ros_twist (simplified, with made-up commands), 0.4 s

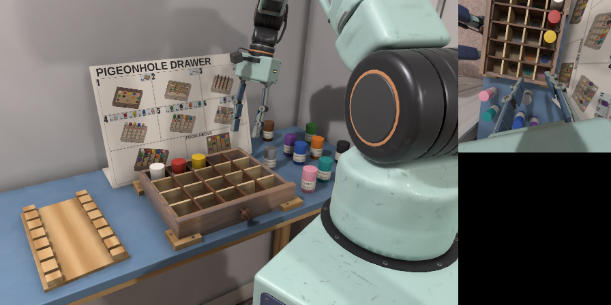R 482 -323 136, 0 27 -96, 99 10 2, 52. Camera -44 377 489, 57 -69 -44, -76 -65 2

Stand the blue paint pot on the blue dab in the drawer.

twist: {linear: {x: -0.137, y: -0.244, z: -0.010}, angular: {x: -0.43, y: -0.07, z: 0.36}}
gripper: {position: 0.052}
